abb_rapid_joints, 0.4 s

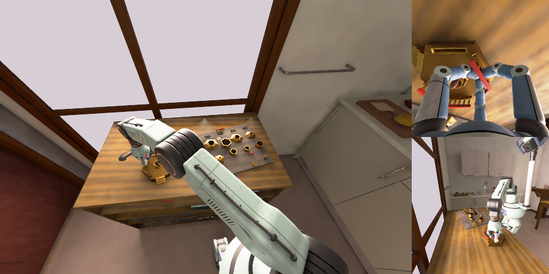R joints -44 65 47 1 64 30, 471 492 44, -5 5 -100, 97 23 -4, 1, tips 0 -8 130, 11 5 131, -5 2 131. Torso joints 307. Base. Head -6 50. Camera 46 202 715, 64 -7 -77, -11 -99 0
MoveAbsJ [-43.9,65.4,46.6,0.5,64.1,30.1], vmax, fine, tool0;
g_MoveTo 1.1;
Set_thumb [0.0,-8.2,130.3];
Set_index [10.5,5.0,130.6];
Set_middle [-5.2,2.4,130.9];
Set_torso [307.0];
Set_base [0.0,0.0,0.0];
Set_head [-6.1,50.0];

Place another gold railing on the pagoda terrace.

MoveAbsJ [-42.5,68.3,41.0,5.1,69.5,27.2], vmax, fine, tool0;
g_MoveTo 0.0;
Set_thumb [0.0,-2.2,125.6];
Set_index [0.0,0.1,123.4];
Set_middle [5.6,-2.8,121.2];
